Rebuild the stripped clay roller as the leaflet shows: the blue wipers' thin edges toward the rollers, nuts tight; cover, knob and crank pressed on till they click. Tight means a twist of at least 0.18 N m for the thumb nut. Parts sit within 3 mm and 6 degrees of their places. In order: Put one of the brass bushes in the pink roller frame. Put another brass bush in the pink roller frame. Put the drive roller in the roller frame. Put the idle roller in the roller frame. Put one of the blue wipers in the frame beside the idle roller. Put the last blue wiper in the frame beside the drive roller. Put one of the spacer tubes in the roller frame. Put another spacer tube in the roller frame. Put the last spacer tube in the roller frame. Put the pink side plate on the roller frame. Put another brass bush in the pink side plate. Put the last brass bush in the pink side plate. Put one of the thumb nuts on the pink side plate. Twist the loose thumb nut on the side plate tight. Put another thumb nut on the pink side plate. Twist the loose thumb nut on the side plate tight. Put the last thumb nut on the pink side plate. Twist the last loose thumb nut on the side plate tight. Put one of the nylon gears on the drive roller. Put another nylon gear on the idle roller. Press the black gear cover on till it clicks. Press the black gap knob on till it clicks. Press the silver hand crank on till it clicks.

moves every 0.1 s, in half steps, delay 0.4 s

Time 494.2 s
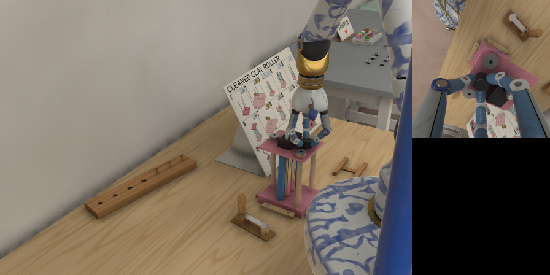C529 R555642504500600500420500561022t500481646i516509646m484509646e569516453

R500504500t500522488i473485483m526484483
R500508500t500523486i472484480m528483480
R500512500t500524486i471484480
R500516500
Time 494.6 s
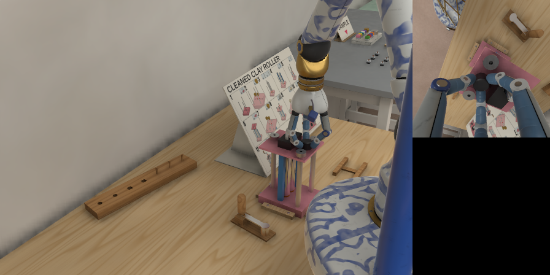C529 R555642504500600500420500561022t500481646i516509646m484509646e569517454

R500518500t500523487
R499520502t500522488i471483479m529484480
R497526501
R499500502
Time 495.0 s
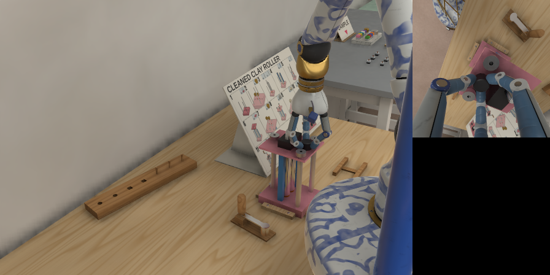C529 R555643504500600500420500561021t500482645i516509645m484508645e569517454

R500498500
hold
hold
hold
